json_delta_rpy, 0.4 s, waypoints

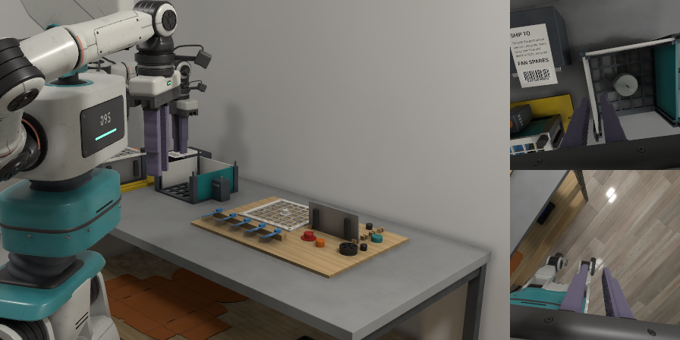R 330 -175 1189, 0 0 -100, 0 -100 0, 26. L 46 757 976, 0 1 -100, 85 -53 0, 20. Base. Camera 761 -1284 1521, -21 94 -27, 97 23 2

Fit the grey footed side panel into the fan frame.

{"right": {"position": {"x": 0.2, "y": 0.2, "z": 0.2}}, "left": {"position": {"x": 115.2, "y": -72.9, "z": 21.0}, "rotation": {"roll": 0.0, "pitch": 0.5, "yaw": -19.2}, "grip": 0.18}, "base": {"forward": -0.3, "left": 0.0, "turn_left": 0.0}}
